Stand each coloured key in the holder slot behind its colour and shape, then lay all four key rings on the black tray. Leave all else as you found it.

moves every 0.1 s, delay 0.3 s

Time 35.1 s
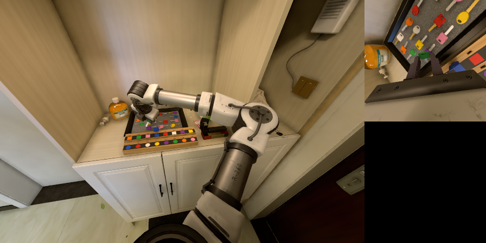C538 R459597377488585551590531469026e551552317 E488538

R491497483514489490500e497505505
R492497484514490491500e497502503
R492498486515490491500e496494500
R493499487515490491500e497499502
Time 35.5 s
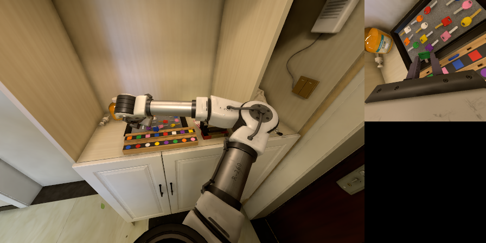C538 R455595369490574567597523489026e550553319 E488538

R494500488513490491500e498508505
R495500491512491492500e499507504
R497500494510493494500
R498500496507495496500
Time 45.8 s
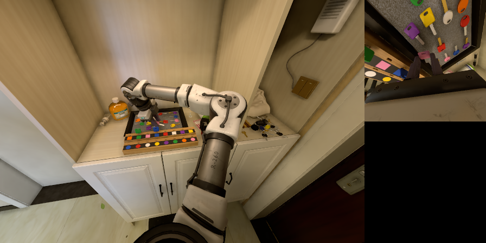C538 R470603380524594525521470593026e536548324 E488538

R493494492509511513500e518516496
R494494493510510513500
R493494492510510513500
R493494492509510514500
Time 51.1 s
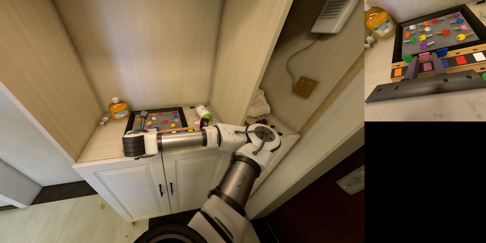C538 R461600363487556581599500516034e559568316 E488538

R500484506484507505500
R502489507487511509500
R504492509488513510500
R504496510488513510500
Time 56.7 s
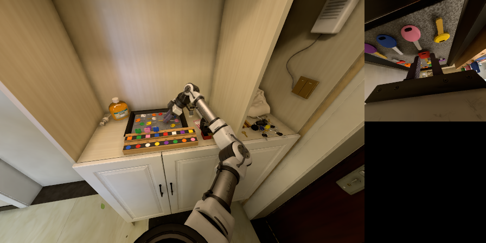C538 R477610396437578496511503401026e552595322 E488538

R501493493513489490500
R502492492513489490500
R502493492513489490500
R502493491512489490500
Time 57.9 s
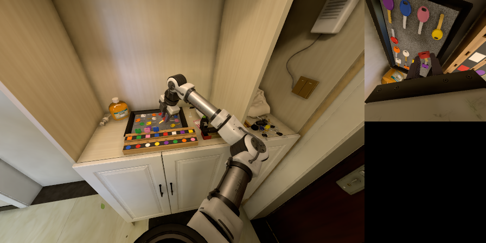C538 R478601386470593522560536429026e559581317 E488538

R502494488512489490500
R502494488512489490500
R502494488513489490500
R502495488513489490500
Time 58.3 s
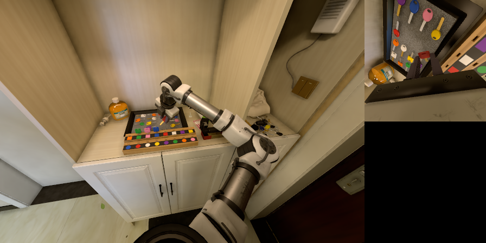C538 R479599381479591535575538446026e563577314 E488538

R502495488513489490500
R502496488513489490500
R502496489513489490500
R502497489513490490500
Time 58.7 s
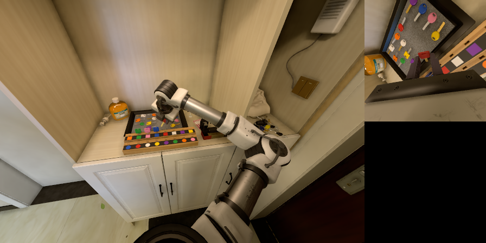C538 R480596376485586549587535466026e567574310 E488538

R502497489513490490500
R502498490513489490500
R502498491513489490500
R502499491513489489500
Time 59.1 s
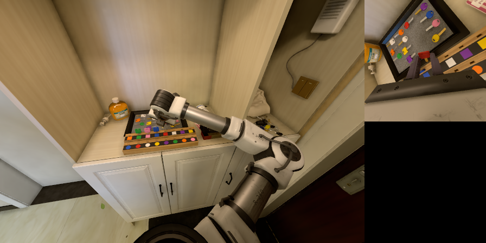C538 R481595372488577562595526486026e570572305 E488538

R501499492513489490500
R501500493512489491500
R501501494511491492500
R500500496508493493500
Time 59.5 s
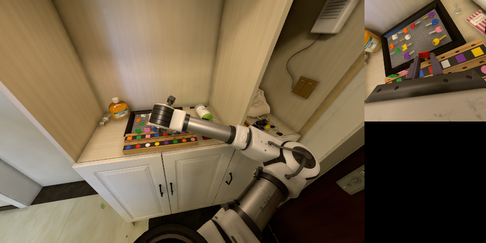C538 R482594368488566574599512505026e574572299 E488538

R500501498506495495500
R500500499503497497500
hold
hold
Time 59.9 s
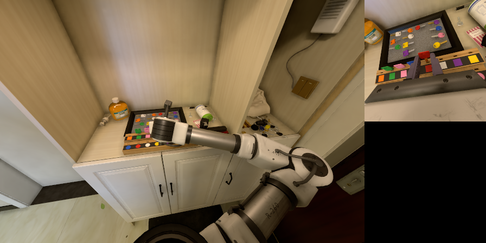C538 R482595366486558580599501516026e577572295 E488538

hold
R500503501
R500505501
R500505501
R500504500
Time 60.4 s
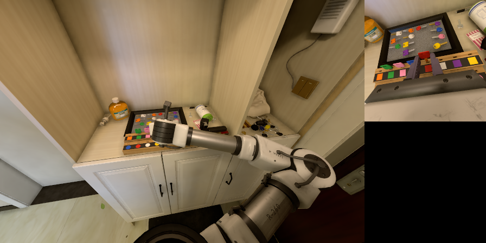C538 R482594366486557581598500517026e577573295 E488538

R500504500
R500505500
R500507500
R500509499
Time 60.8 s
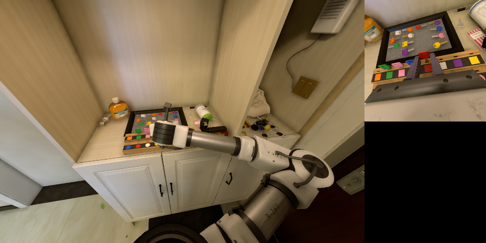C538 R482597366486557581598500517026e577574295 E488538

R500510499
R500509500
R500507500
R500505500
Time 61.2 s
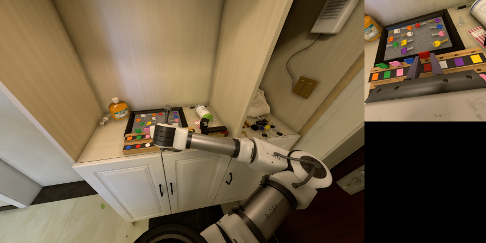C538 R482600366486557581598500517026e577576295 E488538

hold
hold
hold
R500500500500500501510
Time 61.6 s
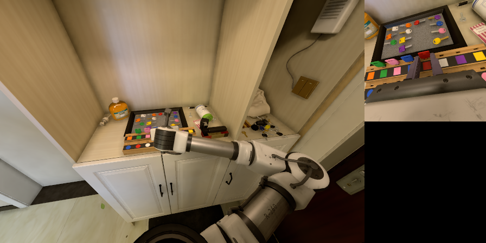C538 R482602366486557581598500517026e578577295 E488538

R500500500500500501508
hold
hold
hold
hold
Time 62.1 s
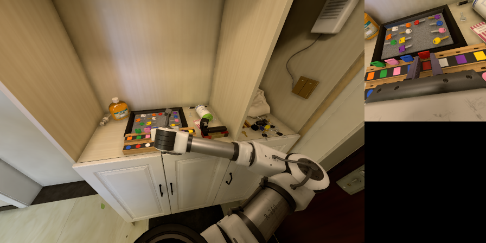C538 R482602366485557581598501517034e578578295 E488538

R500498500499500499500
R500495500497500499500
R500491501493500499500
R500486501488500498500
R500482502484500497500
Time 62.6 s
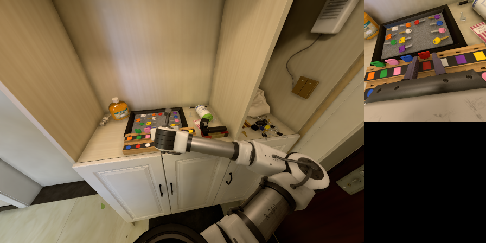C538 R482601366486559580598501517034e577576295 E488538

R499479504482500497500
R498480506483502499500
R495484507485507504500
R493489509487511507500
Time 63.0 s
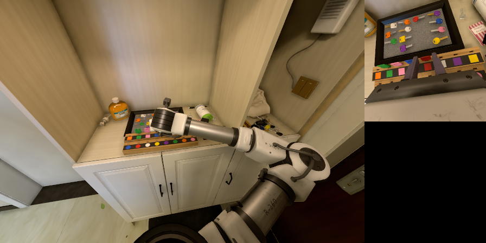C538 R482595367488574566599501517034e574567299 E488538

R491492511488513508500
R489495513488513508500
R488499515488513509500
R487501516488513509500
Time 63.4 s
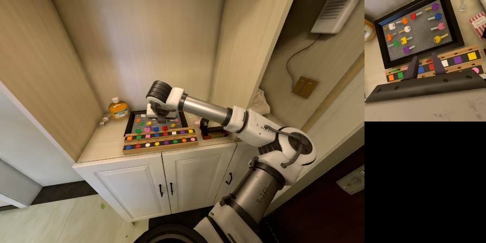C538 R479589371489585552599511503034e567562306 E488538

R486503516488512508500
R484504517488512508500
R483505518489513508500
R483506518489513509500
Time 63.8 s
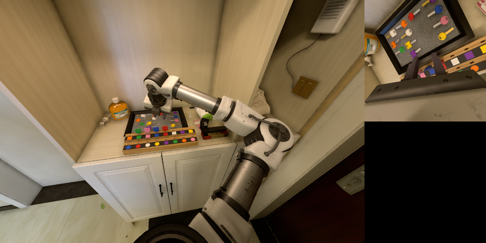C538 R473590378486592536596522480034e559561314 E488538

R483507518488513509500
R483508518488512509500
R482509518488512508500
R482509518488513508500
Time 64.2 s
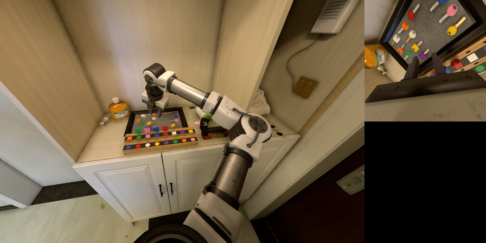C538 R467592384481595525588528461034e550563322 E488538

R482509519489513508500
R482509519489513509500
R483510518489512509500
R483510518488512508500
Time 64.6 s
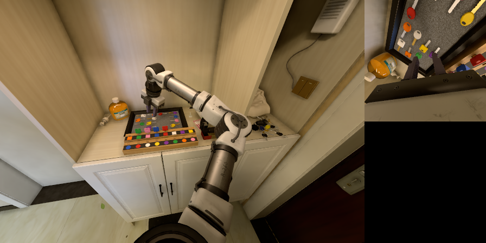C538 R459596392473596512576529442034e541567328 E488538

R483510518488513508500
R483509517488513508500
R484509517489513509500
R484509516489513509500
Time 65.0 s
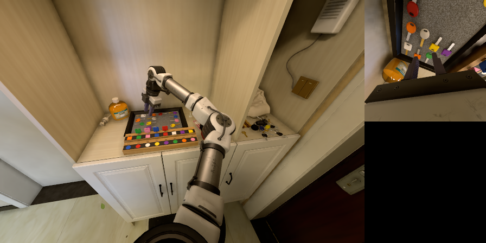C538 R452600399463593502561525425034e531571333 E488538

R485509515488513509500
R486508514488512508500
R488507513488512508500
R489505511489512508500
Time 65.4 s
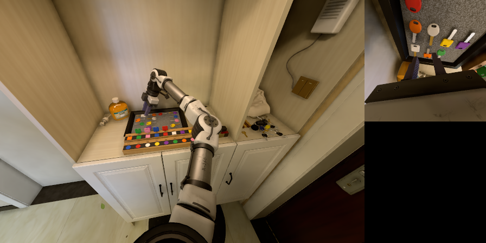C538 R446603406452587494543517411034e523575336 E488538

R491505510490512508500
R493504507491510507500
R496503505493508505500
R497501503496505503500
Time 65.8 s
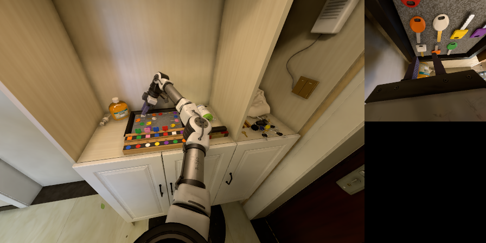C538 R441606410441580489526506404034e516578338 E488538

hold
hold
hold
R500505499
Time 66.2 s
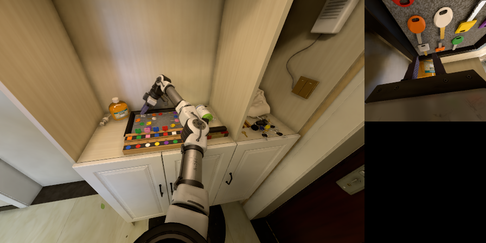C538 R440607412436576488518500402034e515580338 E488538

R500510498500501501500
R500513499
R500511500
R500508500
R500505500
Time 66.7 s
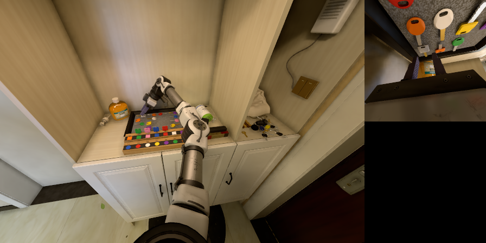C538 R440609411435576489517500401034e517582338 E488538

hold
hold
R500500500500500500466
hold
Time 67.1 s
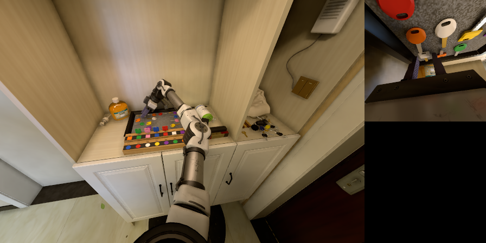C538 R440612411435576489517500401034e517584338 E488538

hold
hold
hold
hold
hold
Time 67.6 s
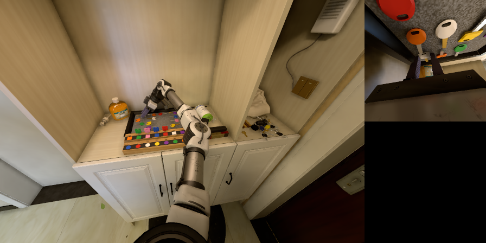C538 R440612411435576489517500401026e517584338 E488538

hold
R500497500
R500495500500500499500
R500493500503498498500
R501493499505496496500
R504493497508493494500
R507493495511491492500
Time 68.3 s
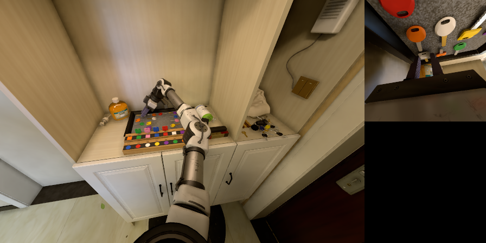C538 R440611411436577490518501402026e517582338 E488538

R510492492513490491500
R513492490514489490500
R516492488514489490500
R517493487514489490500
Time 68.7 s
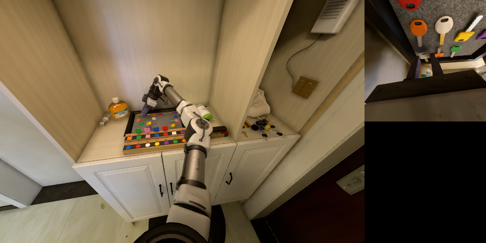C538 R442608409446584494530513405026e520578337 E488538

R518493486514489490500
R519493485514489490500e524492491
R521493484513489490500
R521493484513488490500
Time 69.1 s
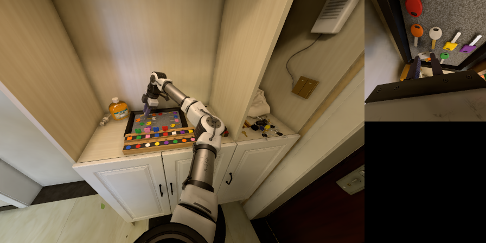C538 R449605404458591505547526416026e530574334 E488538

R522493483514488489500
R522493482514489489500
R523493482514489490500
R523494482514489490500
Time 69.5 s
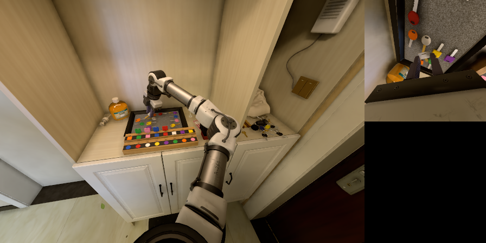C538 R458602398470594518564534431026e541570329 E488538

R523494482514489490500
R523494481513489490500
R523494481513489490500
R523494481514489490500
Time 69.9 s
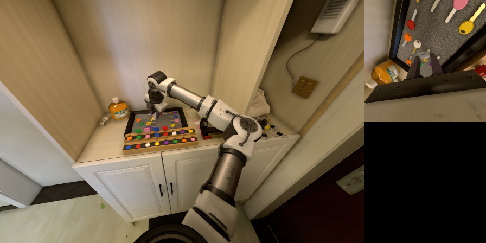C538 R467599390479592533578536449026e552565321 E488538

R522494482514489490500
R522495482514489490500
R521496482514489490500
R520496483514489490500
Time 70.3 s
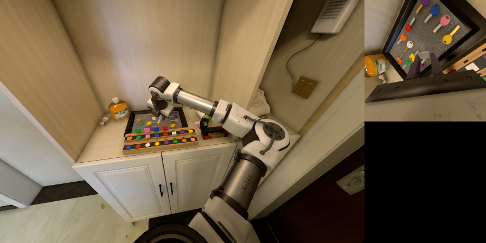C538 R477596383486586549590532470026e563563311 E488538

R518496484514489490500
R518497484514489490500
R516498485514489490500
R514499487513489490500
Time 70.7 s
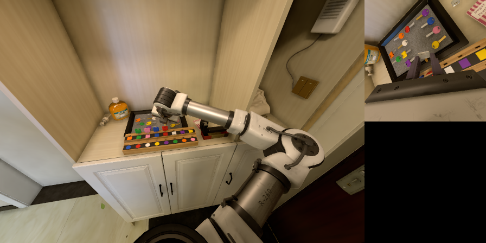C538 R485594376488577563597523490026e572562299 E488538

R511500489513489490500
R509501491512490491500
R506501493509492493500
R504502496506495496500
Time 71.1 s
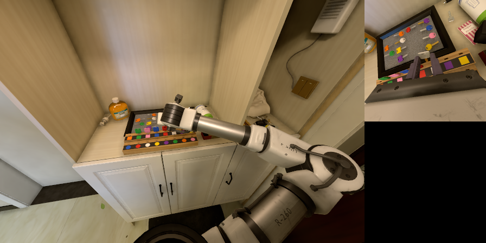C538 R491594370488565575599509509026e580564287 E488538

R501502498504497498500
hold
hold
hold
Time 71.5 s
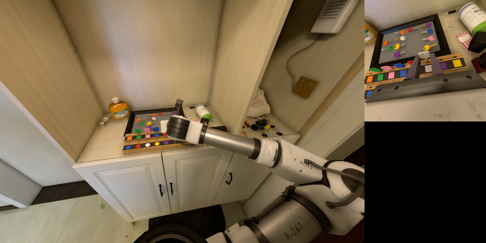C538 R493595368485557581598500518026e583567282 E488538

R500501500
R500503501501501501500
R500505501
R500505500
R500504500
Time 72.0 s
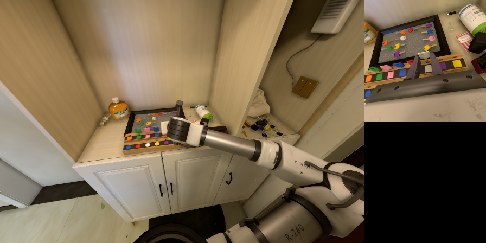C538 R493595368485557581598501517026e583568282 E488538

R500505500
R500507500
R500509500
R500509500
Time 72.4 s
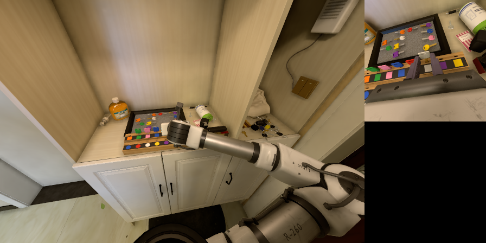C538 R493597368485556581599501517026e583569282 E488538

R500509500
R500507500
R500505500
R500503500
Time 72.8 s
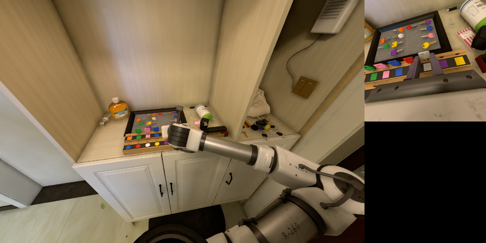C538 R493601368485556581599501517026e583572282 E488538

hold
hold
hold
R500499500500500500510
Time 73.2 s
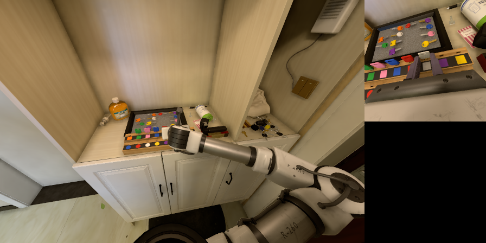C538 R493602368485556581599501517026e583573283 E488538

R500499500500500500508
R500500500
hold
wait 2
R500498500499500500500
